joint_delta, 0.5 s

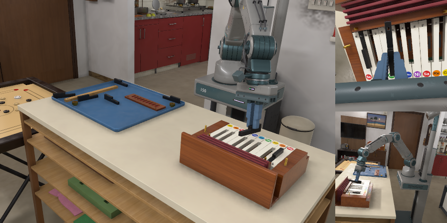R joints -33 42 8 77 -6 49 48, 577 400 159, 16 14 -98, -10 -98 -16, 10. Torso joints 522. Base. Camera 1388 765 551, -69 -60 -39, -67 74 4

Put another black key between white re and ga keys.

R464562513443488484483490 B500500500
